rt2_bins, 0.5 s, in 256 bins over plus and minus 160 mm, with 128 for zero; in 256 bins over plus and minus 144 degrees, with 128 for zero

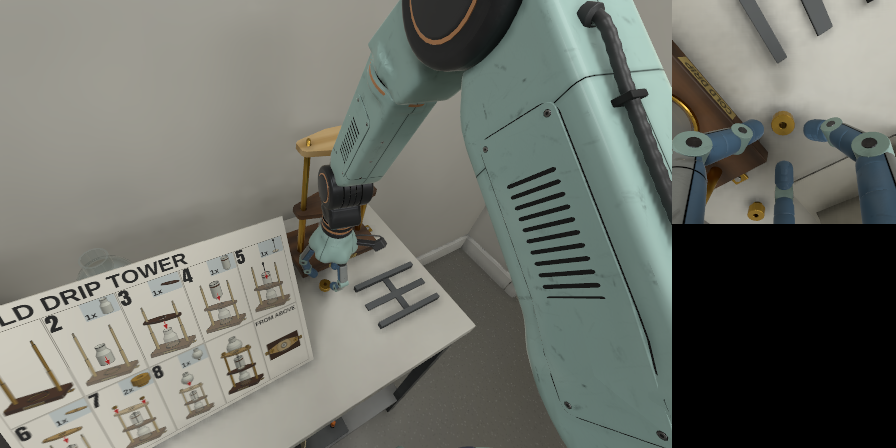R 444 -68 61, 0 0 -100, -46 89 1, 42, tips 0 -29 147, 25 14 147, -25 15 146. Base. Camera 118 194 657, 54 -43 -72, -51 -85 13

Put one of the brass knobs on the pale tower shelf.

0 129 128 100 128 128 128 180 128 128 128 128 128 128 128 128 128 128 128 128
